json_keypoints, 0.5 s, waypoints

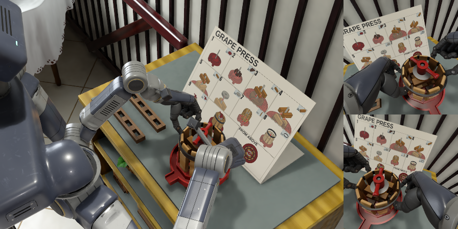R 487 -208 158, 0 42 -91, 100 0 0, 29, tips 14 16 124, 15 77 125, 6 43 74, -10 40 66, -21 39 60. L 488 -73 158, 0 -42 -91, -100 -1 0, 29, tips 14 -16 124, 15 -77 126, 6 -44 75, -10 -40 66, -21 -39 59. Base. Camera -27 -725 1143, 38 55 -75, 82 -57 0
{"right": {"points": [487.7, -257.9, 266.9, 462.9, -207.9, 157.8, 512.0, -208.0, 157.7], "thumb": [14.0, 16.3, 124.2], "index": [15.0, 77.4, 125.1], "middle": [6.0, 43.4, 74.2], "ring": [-10.0, 40.4, 66.2], "little": [-20.9, 38.9, 59.7]}, "left": {"points": [488.2, -23.0, 267.0, 463.7, -73.3, 158.0, 512.8, -72.9, 157.9], "thumb": [13.9, -16.3, 124.4], "index": [15.3, -77.0, 125.8], "middle": [6.4, -43.6, 74.7], "ring": [-9.7, -40.2, 66.1], "little": [-21.2, -38.7, 59.3]}, "base": [0.0, 0.0, 0.000]}

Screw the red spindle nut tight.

{"right": {"points": [487.1, -266.3, 267.5, 458.8, -215.5, 158.8, 514.5, -215.3, 158.7], "thumb": [23.1, 11.2, 124.3], "index": [15.7, 81.1, 125.9], "middle": [5.9, 42.9, 74.4], "ring": [-10.2, 40.6, 65.9], "little": [-20.8, 38.9, 59.7]}, "left": {"points": [486.9, -14.0, 267.7, 458.5, -64.8, 159.0, 515.1, -64.9, 159.0], "thumb": [23.1, -11.0, 124.3], "index": [15.2, -81.3, 125.8], "middle": [6.1, -43.6, 74.4], "ring": [-9.6, -40.4, 65.0], "little": [-21.0, -38.6, 59.3]}, "base": [-0.7, 0.1, 0.000]}
